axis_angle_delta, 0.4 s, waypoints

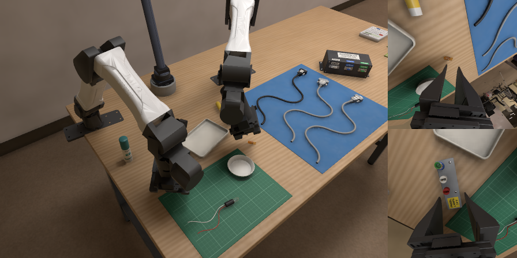R 397 -151 21, -15 12 -98, 58 82 1, 52. L 402 112 56, 31 29 -90, 45 79 41, 24. Camera 846 -346 673, -62 35 -70, 50 86 -1

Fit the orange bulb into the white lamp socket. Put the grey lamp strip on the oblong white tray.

right position: 0.0 0.1 -0.2; rotation: 0.63 0.78 0.05 10.4; gripper: 5.2
left position: 0.1 0.0 -0.2; rotation: 0.31 0.31 -0.90 48.0
